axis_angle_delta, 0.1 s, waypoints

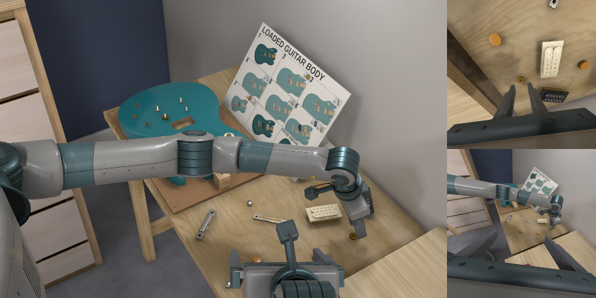R 551 -70 368, 14 73 -67, 98 -21 -3, 128. L 869 171 41, 32 0 -95, 0 100 0, 33. Base. Camera 355 -528 1101, 16 70 -70, 97 -24 -1

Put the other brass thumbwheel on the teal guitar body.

right position: 0.0 -0.1 0.0; rotation: 0.19 -0.97 -0.17 0.1
left position: 0.0 0.1 -0.7; rotation: -0.37 -0.92 0.09 0.2
base: 0.0 0.0 0.0
